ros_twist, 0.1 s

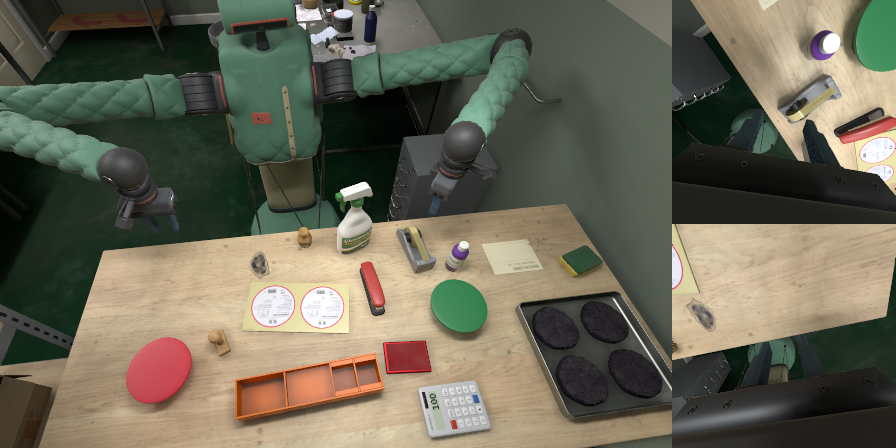R 599 -299 1072, 0 0 -100, -3 -100 0, 36. L 645 419 1079, 0 0 -100, 72 -69 0, 56. Base. Camera 1152 56 1771, -57 9 -82, 16 99 0

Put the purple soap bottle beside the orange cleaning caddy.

right_twist: {linear: {x: 0.000, y: 0.000, z: 0.000}, angular: {x: 0.00, y: 0.00, z: 0.00}}
right_gripper: {position: 0.036}
left_twist: {linear: {x: 0.000, y: 0.000, z: 0.000}, angular: {x: 0.00, y: 0.00, z: 0.00}}
left_gripper: {position: 0.056}
cmd_vel: {linear: {x: 0.162, y: 0.083}, angular: {z: 0.00}}
